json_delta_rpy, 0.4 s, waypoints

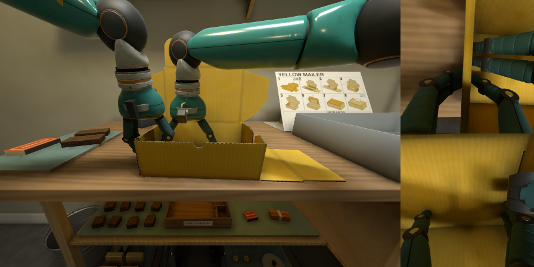R 544 30 18, 13 1 -99, 4 100 1, 126, tips 0 -75 146, 12 73 147, -12 72 148. L 498 116 36, 24 -2 -97, -6 -100 0, 12, tips 0 15 143, 12 -14 145, -12 -14 145. Base. Head 0 17. Camera 195 -1 169, 96 0 -29, 0 -100 0

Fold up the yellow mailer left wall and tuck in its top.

{"right": {"position": {"x": -0.3, "y": 0.8, "z": -8.8}, "rotation": {"roll": -0.8, "pitch": 0.1, "yaw": -0.1}, "thumb": {"thumb_x": 0.0, "thumb_y": 1.0, "thumb_z": 0.0}, "index": {"index_x": 0.0, "index_y": 4.1, "index_z": -1.0}, "middle": {"middle_x": 0.0, "middle_y": 6.1, "middle_z": -3.2}}, "left": {"position": {"x": 0.2, "y": 0.5, "z": 60.7}, "rotation": {"roll": -6.0, "pitch": 3.6, "yaw": -1.1}, "grip": 0.09, "thumb": {"thumb_x": 0.0, "thumb_y": -0.5, "thumb_z": 0.0}, "index": {"index_x": 0.0, "index_y": 2.0, "index_z": -1.0}, "middle": {"middle_x": 0.0, "middle_y": 0.3, "middle_z": -0.2}}, "base": {"forward": 0.1, "left": 0.0, "turn_left": 0.0}}
